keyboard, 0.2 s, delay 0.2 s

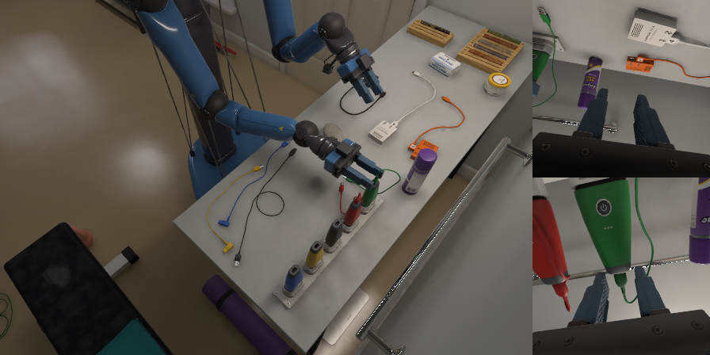R 238 756 498, 73 0 -69, 69 0 73, 36. L 277 727 769, 55 65 -53, 69 0 72, 36. Camera 900, -4 83 56, 100 4 0

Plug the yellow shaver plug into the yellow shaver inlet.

R> a15 r3 w14
